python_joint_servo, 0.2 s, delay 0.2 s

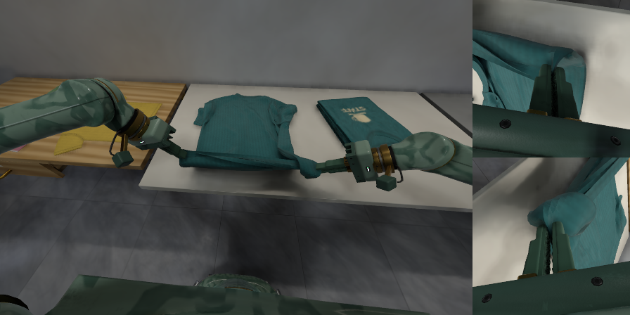R joints 84 76 -92 115 -71 47 -161, 453 -223 100, 19 74 -64, 17 62 77, 5. L joints 83 66 -74 126 113 -78 71, 437 188 143, 17 -47 -87, 20 88 -43, 3. Torso joints 278. Base. Camera 166 6 487, 62 5 -78, 8 -100 0
right.servo_j([1.470, 1.325, -1.603, 2.010, -1.233, 0.814, -2.811])
right.gripper.move(0.005)
left.servo_j([1.454, 1.155, -1.284, 2.206, 1.980, -1.357, 1.234])
left.gripper.move(0.003)
torso.move(0.278)
base.move(0.000, 0.000, 0.000)

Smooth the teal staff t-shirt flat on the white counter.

right.servo_j([1.472, 1.325, -1.600, 2.004, -1.230, 0.823, -2.816])
right.gripper.move(0.000)
left.servo_j([1.405, 1.247, -1.257, 2.258, 1.971, -1.264, 1.157])
left.gripper.move(0.000)
